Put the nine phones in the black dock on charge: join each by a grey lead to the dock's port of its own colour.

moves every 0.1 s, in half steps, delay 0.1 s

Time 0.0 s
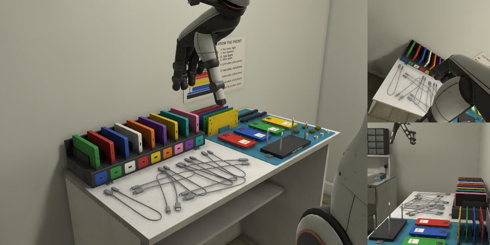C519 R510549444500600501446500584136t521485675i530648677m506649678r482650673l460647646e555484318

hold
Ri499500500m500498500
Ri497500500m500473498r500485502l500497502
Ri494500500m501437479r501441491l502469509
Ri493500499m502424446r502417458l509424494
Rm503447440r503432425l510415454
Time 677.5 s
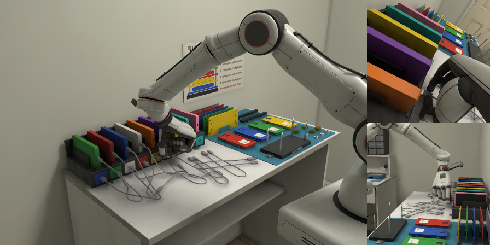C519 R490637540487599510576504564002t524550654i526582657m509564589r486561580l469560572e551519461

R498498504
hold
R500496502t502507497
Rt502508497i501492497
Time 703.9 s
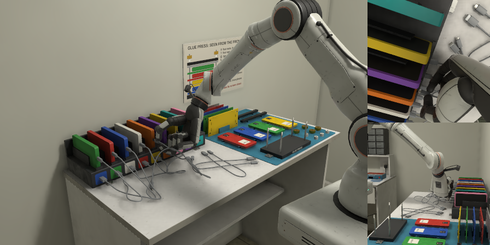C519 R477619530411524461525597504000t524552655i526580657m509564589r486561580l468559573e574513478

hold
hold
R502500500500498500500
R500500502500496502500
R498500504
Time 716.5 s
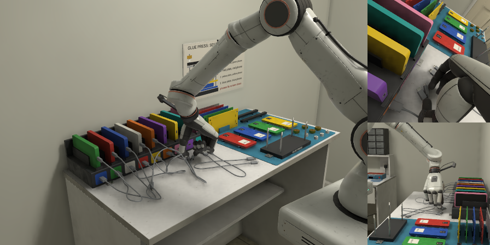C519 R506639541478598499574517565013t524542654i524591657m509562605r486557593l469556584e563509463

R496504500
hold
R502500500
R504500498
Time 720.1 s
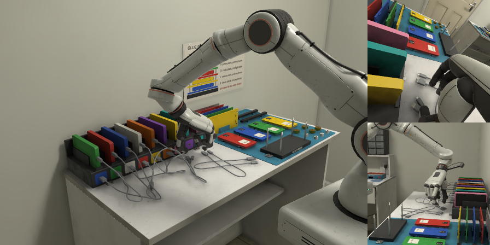C519 R512633545497599512596500527034t521528662i522605663m509562605r486557593l469556584e555519467

R517512507505530490500
R515514507505528490500
R510510505502516494500
R504504502500506498500
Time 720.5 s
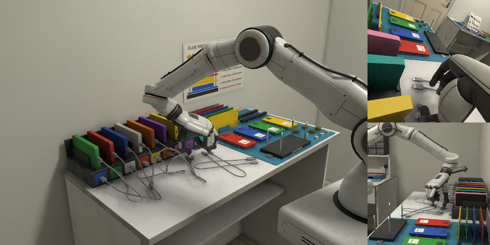C519 R515636547507599515599492507034t521528662i522605663m509562605r486557593l469556584e550529471

hold
hold
hold
R502504500
R502510502
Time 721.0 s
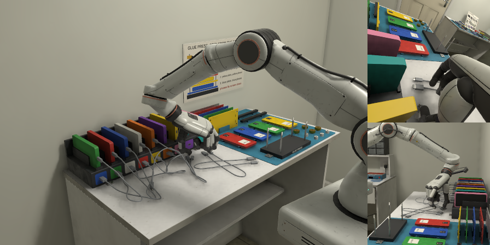C519 R515637547507599514600492506034t521528662i522605663m509562605r486557593l469556584e550531472

R502512502
R502510500
R502510498
R504506498t501497501
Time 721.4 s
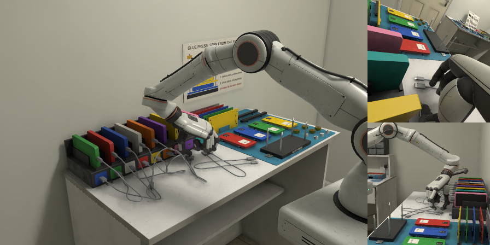C519 R515638548507599515600492506032t521531661i522605663m509562605r486557594l469556584e549532473

Rt501495501
R502504498t501494502
hold
Rt500494502
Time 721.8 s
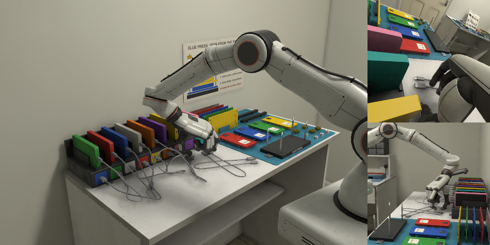C519 R515638548506599514600493506032t522530661i522605663m509562605r486557593l469556584e550532473

Rt500494502
hold
R502504498
R502502500t501494502
R502502502
R502504504t501494502
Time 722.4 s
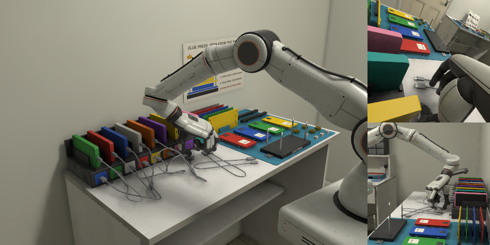C519 R515638548506599514600493506034t521529661i522605663m509562605r486557594l469556584e550532473

R502506504t501494502
Rt500495502
R502500500t499500501
Rt498500500
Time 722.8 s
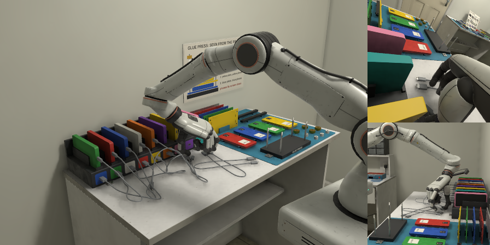C519 R515639549507599514600493506038t523525663i522605663m509562605r486557594l469556584e549533473

Rt498501499
Rt498501499
Rt499501500
Rt499502500
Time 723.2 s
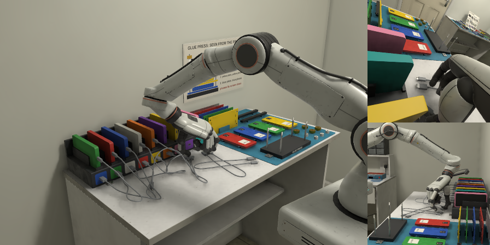C519 R515639549507599514600492506037t522526662i522605663m509562605r486557594l469556584e549534473

hold
hold
Rt501500500
Rt502502497i501498497
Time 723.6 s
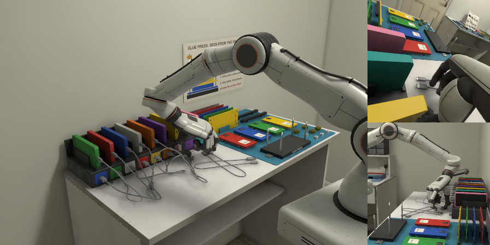C519 R515639549507599514600492506035t521528662i522605663m509562605r486557594l469556584e549534473

R504502496500502500500t503507492i502493493
R505506492500506500500t502512493i502488494
R505508488500510500500i502490497
R503506488500510500500t501506499
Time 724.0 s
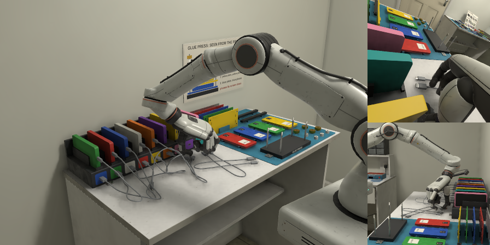C519 R515640548508599514600492504024t523535656i524598657m509562605r486557594l469556584e549534474

R503504488500510500500t501503500i501495500
R503502490500508500500t501502500
R505504490500508500500t500502500
R505504488500510500500t500502500
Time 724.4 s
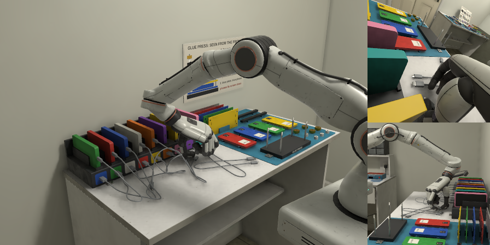C519 R516641546509599514600492496013t525541655i525590657m509562605r486557594l469556584e548536474

R505504488500510500500t499500500i500497499
R505504488500508500500t500505498i501492497m500500496r500501497l501500497
R505502488498508500500t500509496i501489495m500500495r500500496l501501496
R505502488498510500500t499500501i499503501m500500501r500500501l500500501
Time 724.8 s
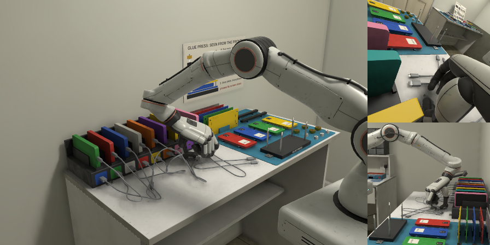C519 R516642544509599514599492489009t525544654i525586656m509562604r486557593l470556584e548536474

R505500492
Rt499494504i499507503
hold
Rt499497502m500500501
